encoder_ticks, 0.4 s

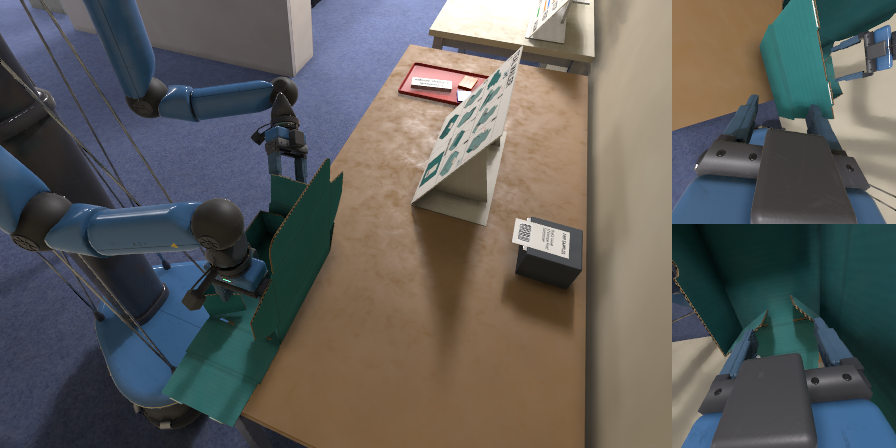R joints -14 13 93 1 -105 -77, 504 -107 886, 2 1 -100, 100 2 2, 82. L joints 28 -9 104 57 -92 -38, 436 196 907, 41 -73 -55, -41 -68 60, 70. Torso joints 736. Base. Camera 811 -391 1547, -26 60 -75, 92 40 0
1890,2199,3105,2055,853,1168,82,2367,1949,3234,2692,1002,1612,70,736,0,0,2048

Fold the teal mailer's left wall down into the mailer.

1891,2194,3081,2051,868,1161,83,2341,1953,3239,2681,1004,1655,70,735,0,0,2048
